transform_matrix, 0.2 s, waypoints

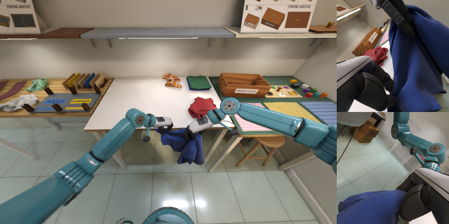R 441 -115 862, -3 18 -98, -14 97 18, 0, tips -4 50 117, 19 33 118, 7 53 128. L 514 -2 816, 8 -15 -99, -44 88 -17, 0, tips 2 -39 123, 20 -44 123, 7 -55 127. Base. Head -1 46. Camera 159 -1 1339, 70 -1 -72, -2 -100 0
right matrix: -0.990 -0.140 -0.029 0.441 -0.143 0.974 0.177 -0.115 0.004 0.179 -0.984 0.862; gripper: 0.000; thumb: -0.004 0.050 0.117; index: 0.019 0.033 0.118; middle: 0.007 0.053 0.128
left matrix: -0.894 -0.442 0.076 0.514 -0.448 0.881 -0.153 -0.002 0.000 -0.171 -0.985 0.816; gripper: 0.000; thumb: 0.002 -0.039 0.123; index: 0.020 -0.044 0.123; middle: 0.007 -0.055 0.127
base: 0.000 0.000 0.000
head: -0.017 0.800

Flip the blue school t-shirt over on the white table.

right matrix: -0.990 -0.137 -0.027 0.439 -0.140 0.974 0.176 -0.121 0.002 0.179 -0.984 0.864; thumb: 0.017 0.067 0.111; index: 0.018 0.029 0.115; middle: 0.005 0.036 0.119
left matrix: -0.897 -0.436 0.077 0.512 -0.442 0.883 -0.157 -0.006 0.001 -0.175 -0.985 0.818; thumb: 0.018 -0.069 0.109; index: 0.019 -0.028 0.114; middle: 0.005 -0.041 0.119
